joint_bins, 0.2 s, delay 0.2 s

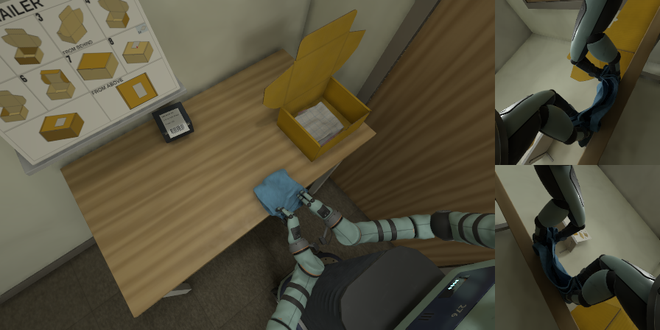R joints 16 18 -58 89 -73 -59 109, 459 -28 21, 86 1 -50, 48 31 82, 3, tips 12 28 105, 17 44 106, 3 44 106. L joints 25 29 -71 93 -57 -74 117, 458 68 23, 87 1 -50, -48 31 -82, 4, tips 12 -25 105, 15 -42 105, 3 -43 105. Torso joints 267. Base. Camera 351 315 897, 33 -27 -91, -58 -81 3

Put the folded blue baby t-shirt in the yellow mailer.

128 128 128 129 129 129 127 0 128 128 128 128 128 128 128 128 128 128 128 128 128 128 128 128 0 128 128 128 128 128 128 128 129 128 128 128 128 128
